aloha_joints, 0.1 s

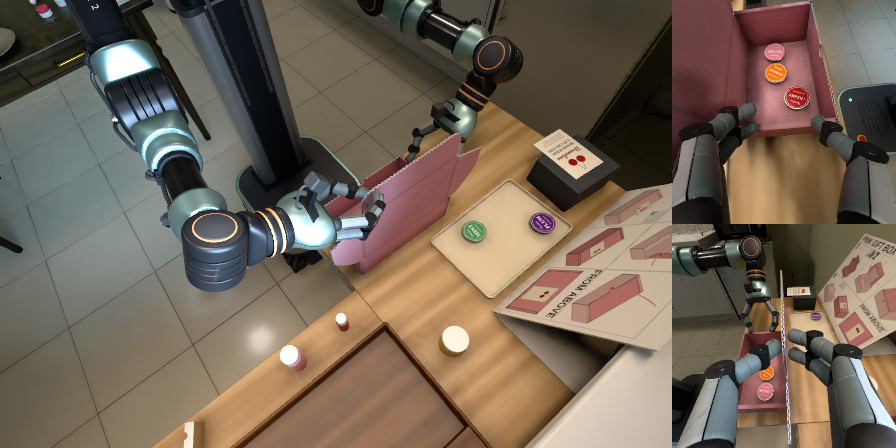R joints 40 8 60 71 -97 8, 615 -95 271, 1 90 -43, 100 -1 -1, 6, tips 0 -11 143, 12 12 145, -12 12 145. L joints 21 4 71 46 -92 -9, 534 110 96, 0 -68 -74, -99 12 -11, 60, tips 0 39 145, 12 -38 147, -12 -38 147. Torso joints 726. Base. Camera 858 -267 731, -45 21 -87, 58 80 -11
[0.373, 0.068, 1.233, 0.807, -1.608, -0.155, 0.48, 0.000, 0.039, 0.145, 0.012, -0.038, 0.147, -0.012, -0.038, 0.147, 0.694, 0.136, 1.045, 1.241, -1.699, 0.140, 0.05, 0.000, -0.011, 0.143, 0.012, 0.012, 0.145, -0.012, 0.012, 0.145, 0.726, 0.000, 0.000, 0.000]

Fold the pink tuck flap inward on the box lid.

[0.373, 0.067, 1.221, 0.803, -1.598, -0.163, 0.48, 0.000, 0.039, 0.146, 0.012, -0.038, 0.147, -0.012, -0.038, 0.147, 0.694, 0.130, 1.040, 1.234, -1.694, 0.137, 0.14, 0.000, -0.018, 0.145, 0.012, 0.017, 0.146, -0.012, 0.017, 0.146, 0.726, 0.000, 0.000, 0.000]
